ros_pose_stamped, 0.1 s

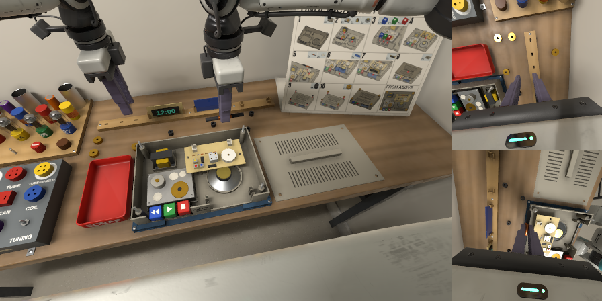R 495 -71 110, 0 -1 -100, -100 -3 0, 9. L 591 185 97, 0 0 -100, 100 2 0, 33. Base. Head -10 55. Camera 141 -12 465, 56 -10 -82, -17 -99 0
right_pose: {position: {x: 0.4945, y: -0.0714, z: 0.1099}, orientation: {x: 0.717, y: -0.697, z: 0.003, w: 0.001}}
right_gripper: {position: 0.0085}
left_pose: {position: {x: 0.5915, y: 0.1848, z: 0.0974}, orientation: {x: -0.698, y: -0.716, z: -0.001, w: 0.001}}
left_gripper: {position: 0.0328}
base: {forward: 0.0000, left: 0.0000, turn_left: 0.000}
head: {pan: -0.173, tilt: 0.961}

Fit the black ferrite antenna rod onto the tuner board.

right_pose: {position: {x: 0.4656, y: -0.0435, z: 0.1032}, orientation: {x: 0.718, y: -0.696, z: 0.000, w: 0.001}}
right_gripper: {position: 0.0000}
left_pose: {position: {x: 0.5914, y: 0.1847, z: 0.0974}, orientation: {x: -0.698, y: -0.716, z: -0.001, w: 0.001}}
